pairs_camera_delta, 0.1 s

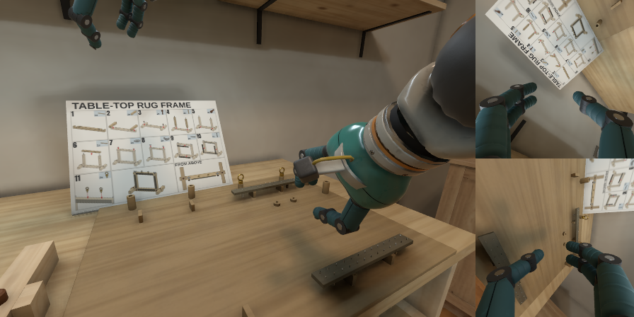R 117 56 317, -15 45 88, -24 -88 41, 34, tips 0 -26 146, 12 25 146, -12 25 147. L -222 -224 369, -44 41 80, -40 70 -59, 56, tips 0 37 145, 12 -35 147, -12 -36 147. Base. Head 0 15. Camera 265, 0 -96 -27

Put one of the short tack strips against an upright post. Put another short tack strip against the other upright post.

R: position x=+0 y=+0 z=-1 rotation rx=+0.0 ry=+0.0 rz=+0.0 thumb thumb_x=+0 thumb_y=+0 thumb_z=-1 index index_x=+0 index_y=+0 index_z=+0 middle middle_x=+0 middle_y=+0 middle_z=-1 | L: position x=-1 y=+0 z=-1 rotation rx=+0.1 ry=+0.1 rz=+0.0 grip=+1 thumb thumb_x=+0 thumb_y=+0 thumb_z=+0 index index_x=+0 index_y=+0 index_z=+0 middle middle_x=+0 middle_y=-1 middle_z=+0 | base forward=+24 left=-32 turn_left=-4.0 | head pan=-0.1 tilt=+0.0
